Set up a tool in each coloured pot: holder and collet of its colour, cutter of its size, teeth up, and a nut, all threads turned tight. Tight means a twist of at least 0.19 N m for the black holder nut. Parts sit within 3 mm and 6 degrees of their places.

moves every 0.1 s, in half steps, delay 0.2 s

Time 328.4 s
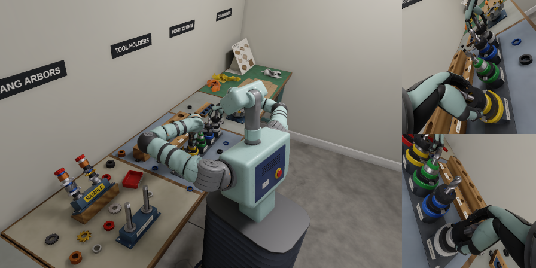C533 R534718631501600500401501514042t512513604i520567605m506567605e622681600 L500718564500600499513499401043t512488604i520433605m505433605e455668485

R500496496498608501500 L501496497500600500500
R501496497500608500500 L501496497502598499500
R499496498502610499500 L501496497500598500500
R499496498502610499500 L501496497500600500500
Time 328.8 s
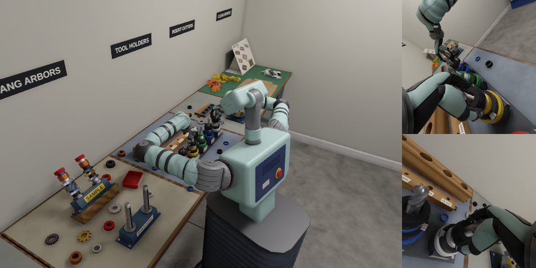C533 R535718631500600499443501582042t512513604i520567605m505567605e623675600 L500718564500600499442499419043t513488604i520433605m505433605e452677480

R501496497502608499500 L501496497502600499500
R499496498501600497500 L502496496500600500500
R499494498502562496500 L502496496500600500500
R499494498502522496500t504522495 L502494496500592500500
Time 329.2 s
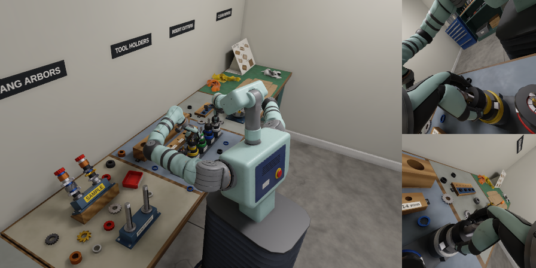C533 R534718631499600499529501596042t512512605i520567605m505566605e603675604 L500718564500600499400500491043t513488604i520433605m505433605e462681494

L502494496501556502500
L502494496501520502500
hold
hold
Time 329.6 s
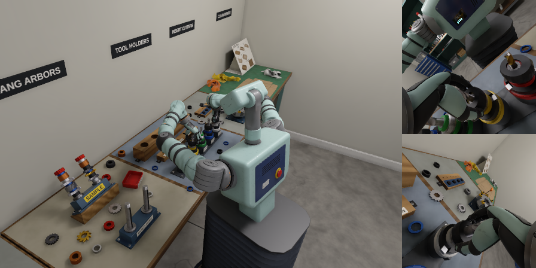C533 R534718631500600500538500592042t512512604i520567605m504566605e600673604 L500718564500600500406500535043t513489604i520433605m505434605e472679503

hold
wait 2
L501492494t500479496m500510498
hold
hold
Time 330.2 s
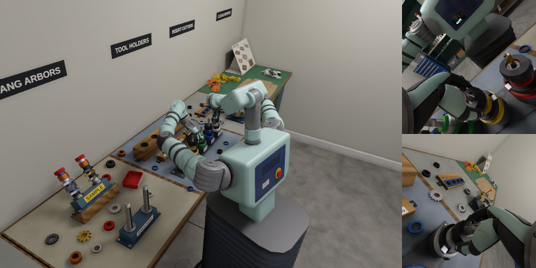C533 R534718631500600500538500592042t512512604i520567605m504566605e600673604 L500718564500600500406500535043t513489604i520434605m505434605e472679503

R501496497500500500500
hold
Rt505522495m501492498
hold
Rt504519497i499491499m500493499 Lt500482497i499509499m501509498
R501496497500498500500t501508500i499496500m500497500 L500494496500498500500t500492499i500504500m500504499
R499494498500496500500t499500500i500501500m499500500 L500494496500496500500t500501500i500499500m500499500
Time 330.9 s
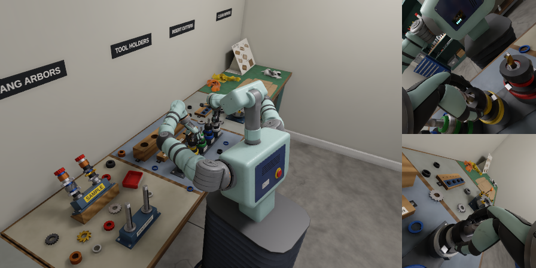C533 R534718631500600500538500592042t513512604i520567605m505566605e601673604 L500718564500600500406500535043t513489604i520434605m505434605e472679503

R499496498502486499500t500499500i500501500m500501500 L501494494500486500500t500501500i500499500
R501496497502474499500t500499500i500502500m500502500 L500494496500474500500t500502500i500498500m500498500
R501496497500448500500t500499500i500502500m500503500 L500496496500446500500t501501500i500497500m500498500
R501498497498420501500t500496500i500505500m500505500 L500498496500416500500t501504500i500495500m500495500
